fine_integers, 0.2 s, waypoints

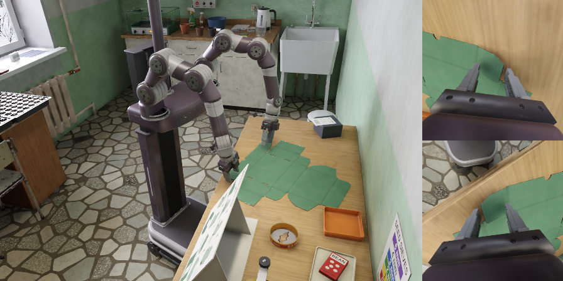R 391 -79 30, -1 29 -96, 1 96 29, 55. L 391 247 30, 1 -29 -96, 1 96 -29, 55. Base. Camera 1059 -1065 947, -53 67 -52, 80 60 -5
39089,-7940,3038,-89,-30943,-4558,5538,39113,24681,3009,77,31012,-4622,5524,0,0,0

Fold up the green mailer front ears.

39031,-6938,3676,-44,-30901,-5401,5518,39139,23661,3610,29,30915,-5334,5524,0,1,-1
